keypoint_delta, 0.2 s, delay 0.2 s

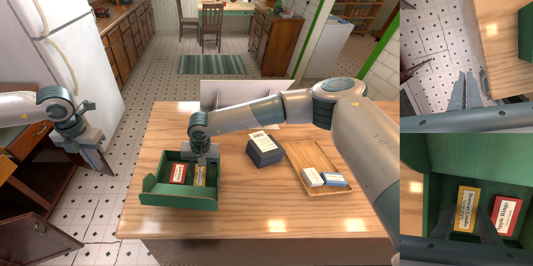R 2 625 400, 0 100 0, -100 0 9, 45. L -352 518 366, 0 100 0, 100 0 -9, 4. Base. Camera 660, 0 70 71, 100 0 0

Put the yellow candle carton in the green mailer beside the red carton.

R500508499496501500504501500 L500500500504500499495500500
